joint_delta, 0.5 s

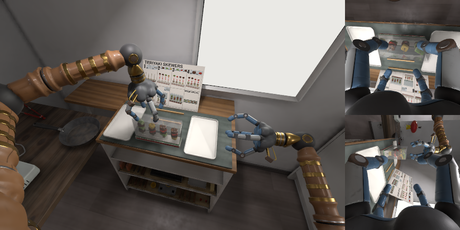R joints 81 33 -76 103 114 -81 -25, 600 -200 182, 12 99 -12, 71 -1 70, 112, tips 0 -66 179, 66 0 179, 0 66 178, -66 0 178. L joints 50 86 -84 108 92 -90 8, 656 190 225, 0 -13 -99, -64 76 -10, 110, tips 0 65 179, 64 1 178, -1 -64 179, -65 -1 179. Torso joints 348. Base. Head 7 45. Camera 118 8 755, 70 9 -71, 12 -99 0

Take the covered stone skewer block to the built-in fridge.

R442425475463478563441501t500500500i500500500m500500500r500500500 L627400560405615516270502t500501500i501500500m500499500r499500500 B500500500
